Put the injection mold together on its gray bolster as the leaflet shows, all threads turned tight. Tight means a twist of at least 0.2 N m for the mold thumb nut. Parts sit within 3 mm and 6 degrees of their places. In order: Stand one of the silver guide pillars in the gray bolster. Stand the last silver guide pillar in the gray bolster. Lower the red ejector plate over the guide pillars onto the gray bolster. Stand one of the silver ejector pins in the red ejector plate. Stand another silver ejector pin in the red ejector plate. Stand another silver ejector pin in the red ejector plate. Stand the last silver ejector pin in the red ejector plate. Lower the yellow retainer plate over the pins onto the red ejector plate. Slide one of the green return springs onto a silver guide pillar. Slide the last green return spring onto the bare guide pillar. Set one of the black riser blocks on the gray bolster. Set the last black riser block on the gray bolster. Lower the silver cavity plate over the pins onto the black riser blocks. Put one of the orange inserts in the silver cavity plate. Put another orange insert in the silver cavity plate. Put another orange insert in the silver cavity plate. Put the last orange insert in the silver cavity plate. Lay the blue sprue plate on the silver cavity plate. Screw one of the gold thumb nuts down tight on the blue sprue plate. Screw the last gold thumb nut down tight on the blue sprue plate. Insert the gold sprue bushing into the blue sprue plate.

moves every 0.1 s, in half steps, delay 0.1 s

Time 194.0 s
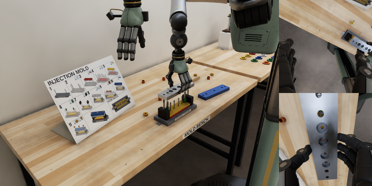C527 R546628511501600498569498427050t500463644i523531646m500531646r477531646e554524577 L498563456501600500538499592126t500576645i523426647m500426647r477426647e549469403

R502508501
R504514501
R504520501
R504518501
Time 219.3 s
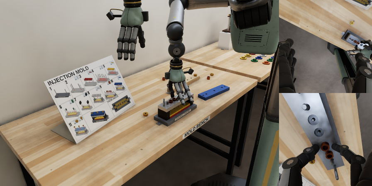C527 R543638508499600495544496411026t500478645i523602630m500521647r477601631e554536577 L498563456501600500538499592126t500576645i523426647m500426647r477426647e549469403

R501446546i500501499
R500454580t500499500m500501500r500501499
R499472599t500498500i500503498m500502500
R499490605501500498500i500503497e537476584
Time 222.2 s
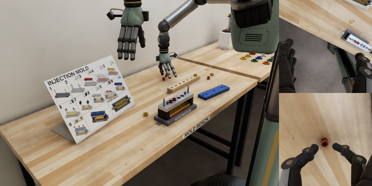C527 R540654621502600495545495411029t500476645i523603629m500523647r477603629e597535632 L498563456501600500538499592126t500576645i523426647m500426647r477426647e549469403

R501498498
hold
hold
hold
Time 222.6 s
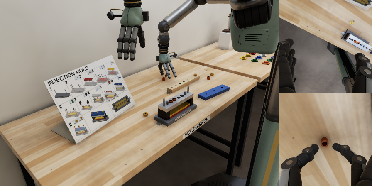C527 R540654621502600495545495411029t500476645i523603629m500523647r477603629e596535632 L498563456501600500538499592126t500576645i523426647m500426647r477426647e549469403

R500504500
R500510500501502498500
R501514498
R503514499500500500500
R503514499
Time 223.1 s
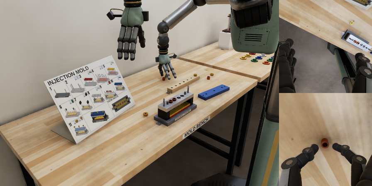C527 R540656621503600496544495410029t500476645i523603629m500523647r477603629e595536631 L498563456501600500538499592126t500576645i523426647m500426647r477426647e549469403

R503514499
R503510499
hold
hold
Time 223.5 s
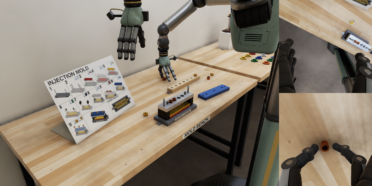C527 R540659621503600496544495410029t500476645i523603629m500523647r477603629e594538631 L498563456501600500538499592126t500576645i523426647m500426647r477426647e549469403

Rt500503500m500497500
Rt500506500m500494500
hold
Rt500506500m500494500
Rt500506500m500494500
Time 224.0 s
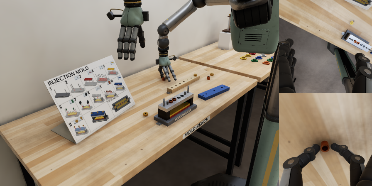C527 R540659621503600496544495410021t500480645i523603629m500518647r477603629e595538631 L498563456501600500538499592126t500576645i523426647m500426647r477426647e549469403

Rt500506500m500494500
Rt500502499m500496498
Rt500505498i500497503m500491496r500497503
Rt500508496i500494505m500486494r500494505
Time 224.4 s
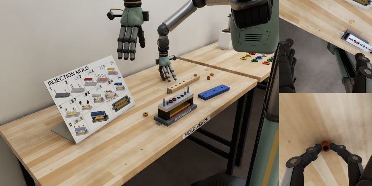C527 R540659621503600496544495410015t500483646i523603629m500516648r477603629e595538631 L498563456501600500538499592126t500576645i523426647m500426647r477426647e549469403

Rm500487495r500494505
Rt500509497i500494505m500487495r500494505
Ri500494505r500494505
Ri500494505r500494505
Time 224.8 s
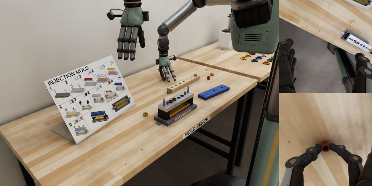C527 R540659621503600496544495410014t500484645i523597634m500515647r477597634e595538631 L498563456501600500538499592126t500576645i523426647m500426647r477426647e549469403

Ri500494504r500494505
hold
R502494501i500497502
R502478501i500496503
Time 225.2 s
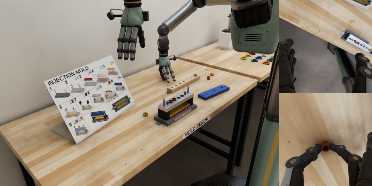C527 R540659621503600496544495410013t500484645i523589639m500515647r477590640e595538631 L498563456501600500538499592126t500576645i523426647m500426647r477426647e549469403

R503458499
R501436498i500499501
R503420499i500502499e511452511
R503426499
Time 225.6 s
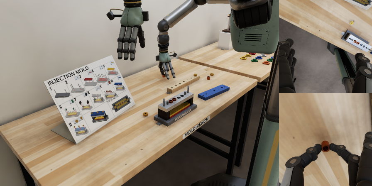C527 R540651621503600496544495410013t500484645i523587642m500515647r477587641e597534633 L498563456501600500538499592126t500576645i523426647m500426647r477426647e549469403

R502446501
R502470501
hold
R503498499
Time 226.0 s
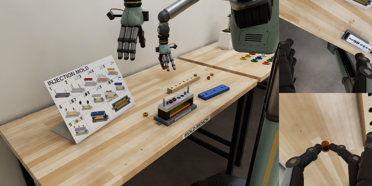C527 R540639621502600496544495410013t500484645i523589640m500515647r477587641e600526634 L498563456501600500538499592126t500576645i523426647m500426647r477426647e549469403

hold
B500501499
B498507495
B496517485
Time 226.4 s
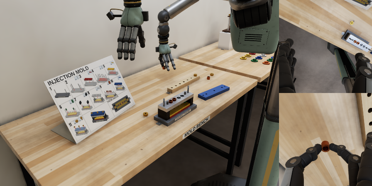C527 R540639621503600495544495410013t500484645i523589640m500515647r477587641e600526634 L498563456501600500538499592126t500576645i523426647m500426647r477426647e549469403

B494529474
B491540465
B489549458
B488555451
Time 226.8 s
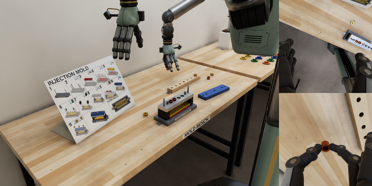C527 R547639616502600495537494407013t500484645i523589640m500515647r477587641e608526624 L494562456501600500545500589126t500576645i523426647m500426647r477426647e540469397

B488560447
B488562445
B489560446
B489558448
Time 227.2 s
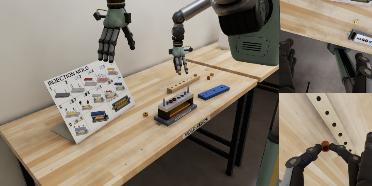C527 R561639601501600495522495403013t500484645i523589640m500515647r477587641e623526601 L483563451501600500558499581126t500576645i523426647m500426647r477426647e520469387

B489552454
B490545460
B493535468
B495524478
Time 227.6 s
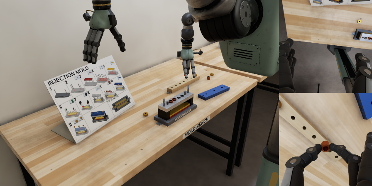C527 R572639587501600495508495400013t500484645i523589640m500515647r477587641e633526578 L472563449501600500569499572126t500576645i523426647m500426647r477426647e501469382

B497512489
hold
hold
hold
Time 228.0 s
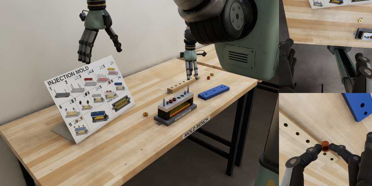C527 R574639583501600495504495400013t500484645i523589640m500515647r477587641e635527571 L469563450501600500572499569126t500576645i523426647m500426647r477426647e495469381

hold
hold
hold
hold
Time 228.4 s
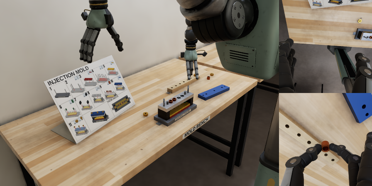C527 R575639584501600495504495400013t500484645i523589640m500515647r477587641e635526572 L470563450501600500572500569126t500576645i523426647m500426647r477426647e495469380

hold
hold
R502496494
R493482469499494502500
